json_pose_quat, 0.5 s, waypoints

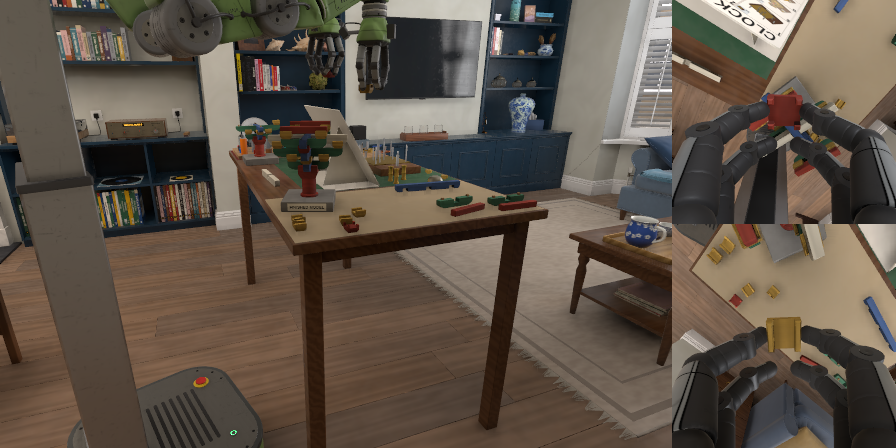R 576 -198 1160, 0 0 -100, 87 49 0, 26, tips 18 -20 146, 18 21 147, -18 14 145, -18 -15 144. L 600 36 1201, 0 0 -100, 20 -98 0, 26, tips 18 21 147, 18 -21 147, -18 -14 145, -18 14 145. Base. Camera -142 -981 1158, 57 75 -33, 79 -61 -1
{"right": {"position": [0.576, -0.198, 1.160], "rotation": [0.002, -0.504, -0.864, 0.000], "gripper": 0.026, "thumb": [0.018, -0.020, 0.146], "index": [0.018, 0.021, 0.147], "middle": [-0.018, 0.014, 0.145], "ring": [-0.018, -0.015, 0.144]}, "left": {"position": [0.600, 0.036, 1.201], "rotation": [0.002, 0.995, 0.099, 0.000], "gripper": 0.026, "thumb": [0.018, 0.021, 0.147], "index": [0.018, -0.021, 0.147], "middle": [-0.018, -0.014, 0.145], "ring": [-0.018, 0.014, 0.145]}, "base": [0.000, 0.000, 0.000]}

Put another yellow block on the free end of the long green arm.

{"right": {"position": [0.577, -0.197, 1.160], "gripper": 0.011, "thumb": [0.018, -0.014, 0.144], "index": [0.018, 0.013, 0.144], "middle": [-0.018, 0.014, 0.144], "ring": [-0.018, -0.015, 0.145]}, "left": {"position": [0.599, 0.036, 1.201], "gripper": 0.011, "thumb": [0.018, 0.017, 0.146], "index": [0.018, -0.015, 0.146], "middle": [-0.018, -0.017, 0.146], "ring": [-0.018, 0.017, 0.146]}, "base": [0.027, 0.040, 0.021]}
